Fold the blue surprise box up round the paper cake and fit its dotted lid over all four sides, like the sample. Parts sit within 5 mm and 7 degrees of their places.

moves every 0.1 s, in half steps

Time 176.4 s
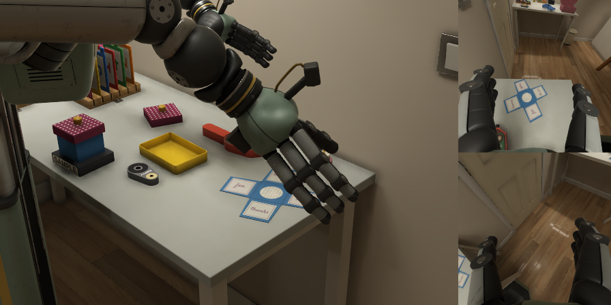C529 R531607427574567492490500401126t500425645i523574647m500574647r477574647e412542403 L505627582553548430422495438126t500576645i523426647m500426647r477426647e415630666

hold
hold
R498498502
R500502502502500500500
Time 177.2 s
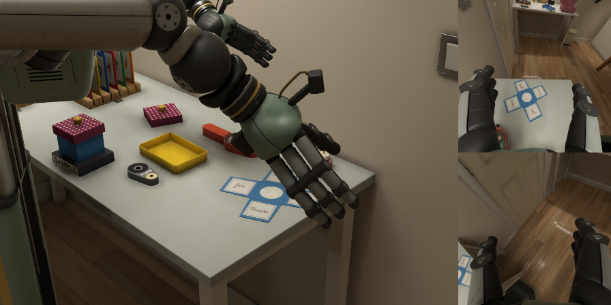C529 R532610429573568495489505401126t500425645i523574647m500574647r477574647e414545402 L505626582553548430422495438126t500576645i523426647m500426647r477426647e415630666

R510526519516504503500e523532486
R512532525518504506500e529530486
R513538531519502508500e537534487
R515540535523502508500e539542487
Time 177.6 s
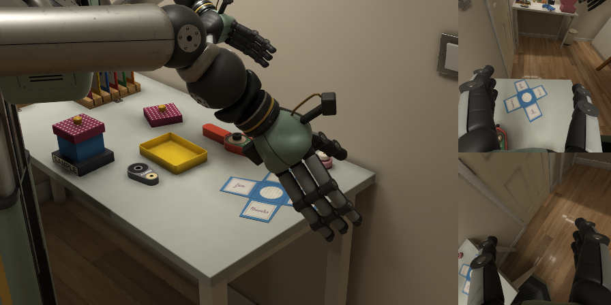C529 R536619435569572504486520403126t500425645i523574647m500574647r477574647e420551399 L505626582553548430422495438126t500576645i523426647m500426647r477426647e415630666

R518544544525504508500e545548488
R518548552525504510500e551550490
R517552560525502512500e555554493
R518554568527502514500e564554497
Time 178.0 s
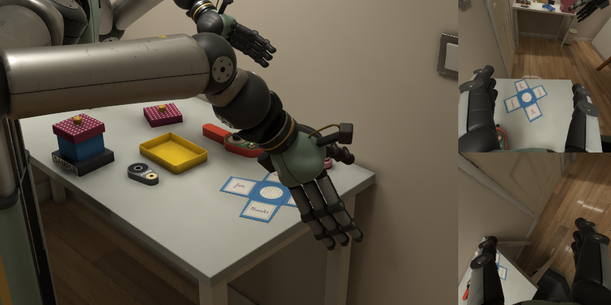C529 R541630447563575517481537409126t500425645i523574647m500574647r477574647e431563397 L505626582553548430422495438126t500576645i523426647m500426647r477426647e415630666

R518552576525502516500e568552502
R515556586525500518500
R512558593524500520500
R509556601524500522500e583552519
